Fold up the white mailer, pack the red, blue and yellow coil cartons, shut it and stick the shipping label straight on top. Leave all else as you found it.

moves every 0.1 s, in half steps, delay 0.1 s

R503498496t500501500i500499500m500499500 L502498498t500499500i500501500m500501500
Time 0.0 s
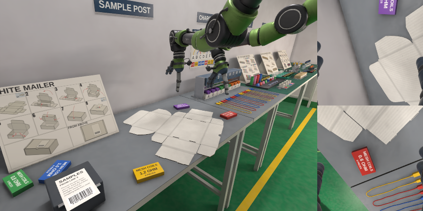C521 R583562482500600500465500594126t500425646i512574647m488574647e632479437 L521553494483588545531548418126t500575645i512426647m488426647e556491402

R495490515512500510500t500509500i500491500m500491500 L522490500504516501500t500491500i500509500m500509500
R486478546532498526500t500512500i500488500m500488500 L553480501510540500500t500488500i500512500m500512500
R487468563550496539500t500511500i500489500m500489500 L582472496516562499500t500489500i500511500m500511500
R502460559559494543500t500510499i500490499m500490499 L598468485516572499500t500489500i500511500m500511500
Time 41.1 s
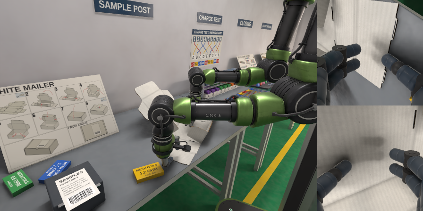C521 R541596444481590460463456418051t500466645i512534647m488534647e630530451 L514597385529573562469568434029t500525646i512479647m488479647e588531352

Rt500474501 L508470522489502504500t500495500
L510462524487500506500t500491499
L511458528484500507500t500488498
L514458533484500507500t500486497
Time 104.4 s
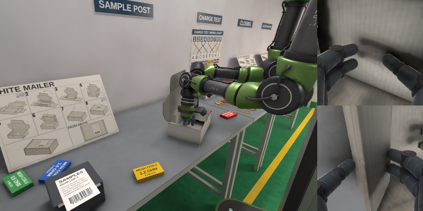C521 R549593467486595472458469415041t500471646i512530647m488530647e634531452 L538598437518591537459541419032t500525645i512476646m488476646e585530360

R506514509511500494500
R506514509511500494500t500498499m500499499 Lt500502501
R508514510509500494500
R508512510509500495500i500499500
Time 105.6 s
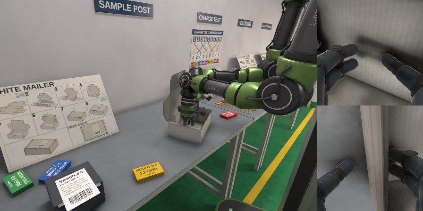C521 R550598470493599486456485411045t500469645i512532647m488532647e632531452 L538598437518591537459542419031t500524645i512476646m488476646e585530360

R502508500505500497500
R502508500507500497500m500495499
R502506500507500497500 Lt500506501
R504508501i500495500
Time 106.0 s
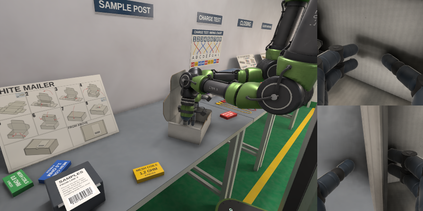C521 R550599470494599489456487411044t500469645i512531646m488530646e631531452 L538598437518591537459542419032t500524645i512476646m488476646e585530360

Rm500496500
R504506501502500498500 Lt500507501
hold
hold
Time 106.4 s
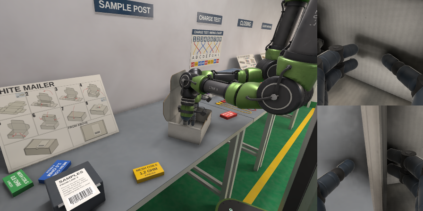C521 R550600470495599490456489411043t500469645i512530646m488530646e631531452 L538598437518591537459542419032t500525645i512476646m488476646e585530360

Lt500507502
hold
hold
hold
hold
Rm500497500
hold
Ri500497500 Lt500508501
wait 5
Lt500507502
Rt500500501
hold
hold
Rm500497500 Lt500508502
Rt500499500i500496499
hold
hold
Lt500508501
hold
Rt500499500
hold
hold
Rm500497499
hold
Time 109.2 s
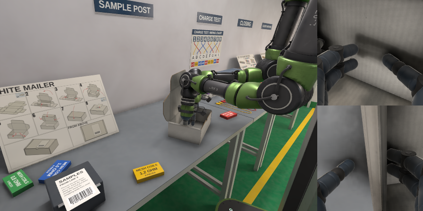C521 R550600470495599491456489411043t500469645i512530646m488530646e630531452 L538597437518591537459542419033t500525645i512476646m488476646e585530361

hold
hold
hold
hold
Rt500498500i500497500
hold
Rm500498500
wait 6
Rm500498500
hold
hold
Rt500499501
hold
hold
R502502500
R504500501498502500500t500499500i500497500m500498500
R504498501496502501500
R504496503
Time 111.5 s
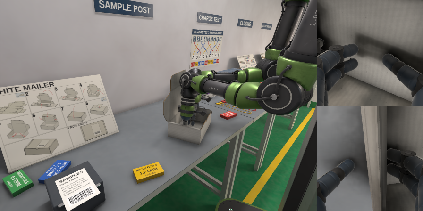C521 R550600471495599490456489411044t500469646i512530647m488530647e630531452 L538597437518591537459542419033t500525645i512476646m488476646e585530361

R502496502495500503500
R502494502495500503500i500497499
R502494500495500503500t500501500
R502494500495500503500
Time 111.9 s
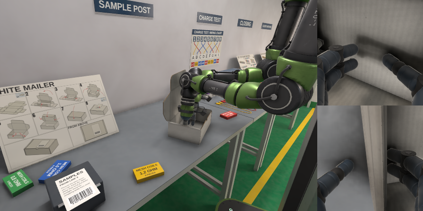C521 R550599471494599488456486411045t500468646i512530647m488530647e631531452 L538597437518591537459542419033t500525645i512476646m488476646e585530361

R502494500496500501500
R502494500496500501500
R502494500496500501500
Rm500497499
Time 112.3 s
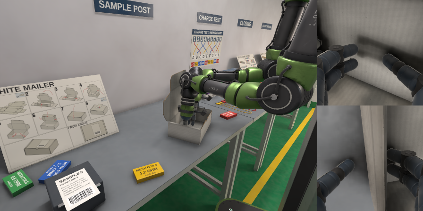C521 R551598471493599485456484412043t500469646i512530647m488530647e632531452 L538597437518591537459542419033t500526645i512476646m488476646e585530360

hold
hold
Rm500498499 Lt500509501
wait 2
Rt500497500i500501500m500502500 Lt500508502
Ri500501499
Ri500501499m500502500
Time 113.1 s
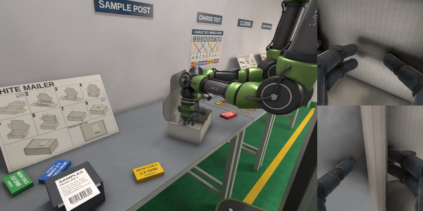C521 R551598471492598485456483412044t500469646i512530647m488530646e632531452 L538597437518591537459542419034t500526645i512476646m488476646e585530360

R500498500i500501499m500502500
hold
Lt500507502
Ri500499500
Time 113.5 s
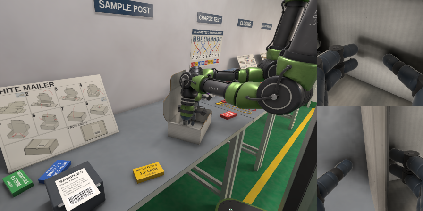C521 R551598471492598484456483412049t500466646i512533646m488533646e632531452 L538597437518591537459542419034t500526646i512476646m488476646e585530361

hold
hold
Ri500498501
Rm500499500
R502498498 Lt500507501
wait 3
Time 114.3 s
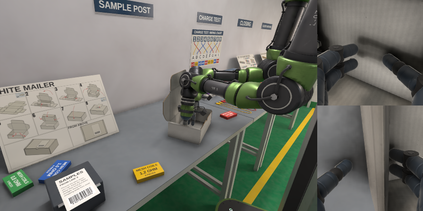C521 R551598471492598484456483412050t500466646i512533647m488533646e632531452 L538597437518591537459541419033t500526646i512476646m488476646e585530361

Rt500505500m500495501
Ri500499500m500495501
Rt500505500m500501500
Rt500506500m500501500
Rt500506500
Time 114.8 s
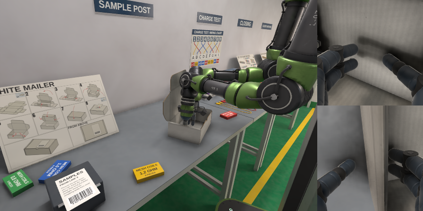C521 R551598471492598484456483412044t500471646i512533647m488533647e632531452 L538597437518591537459542419033t500526646i512476646m488476646e585530360

Rt500506500
Rt500506500
Rt500506500
Rt500506500
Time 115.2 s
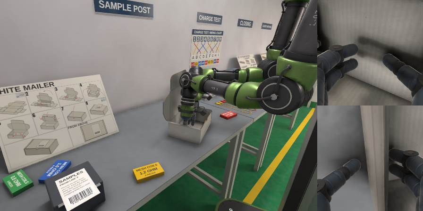C521 R551598471492598484456483412036t500480646i512533647m488533647e632531452 L538597437518591537459541419033t500526646i512476646m488476646e585530361

Rt500506500
Rt500506500
Rt500506500
Rt500506500
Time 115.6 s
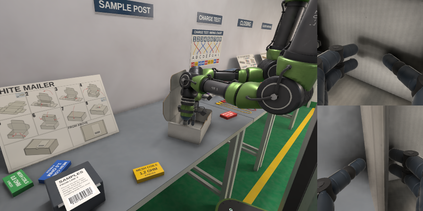C521 R551598471492598484456483412030t500486646i512533647m488533647e632531452 L538597437518591537459541419033t500526646i512476646m488476646e585530361

Rt500506500
Rt500502499i500498499m500498499
Rt500511495i500490498m500489498 Lt500506501
Rt500519489i500482496m500482496
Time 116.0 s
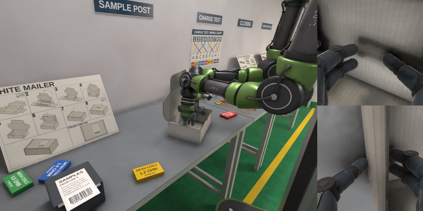C521 R551598471492598484456483412026t500490646i512533647m488533647e632531452 L538597437518591537459541419033t500526646i512476646m488476646e585530361

Rt500524485i500478494m500478494
Ri500482495m500482495
Rt500523487i500483495m500483495
Rt500521489
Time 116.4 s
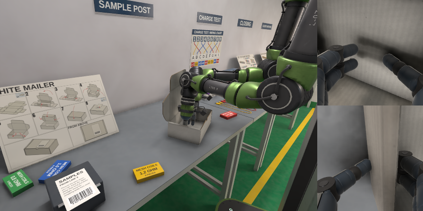C521 R551598471493599485456483412010t500496642i512524645m488523646e632531452 L538597437518591537459541419033t500526645i512476646m488476646e585530360

hold
Rt500519490
hold
hold
hold
Lt500505501
hold
Lt500504502
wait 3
Lt500504501
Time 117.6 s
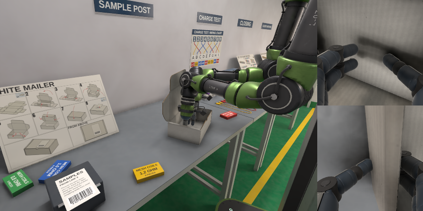C521 R551598471493599485456483412009t500497643i512523645m488523646e632531452 L538597437518591537459541418033t500526646i512476646m488476646e585530360

R499498496500500500500
R499500496502500500500
R499500496504500499500
R499500496t500517490i500485495 Lt500503501
R499500496504500499500
R499502496504500499500
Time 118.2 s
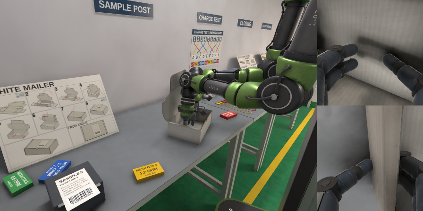C521 R551599471494599487455485412008t500497642i512523645m488523646e632531452 L538597437518591537459541419034t500526646i512476646m488476646e585530360

R499502496504500499500
R499502496504500499500
R499504496504500499500
R499504496504498499500
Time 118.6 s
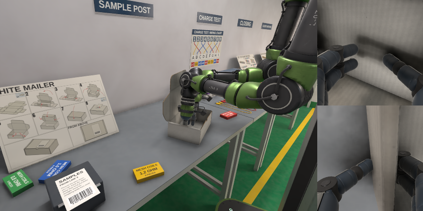C521 R551599471494599489455488411007t500497642i512522645m488522645e631531452 L538597437518591537459541419034t500526646i512476646m488476646e585530360

R499504496 Lt500502501
R499504496502500498500t500516492
hold
hold
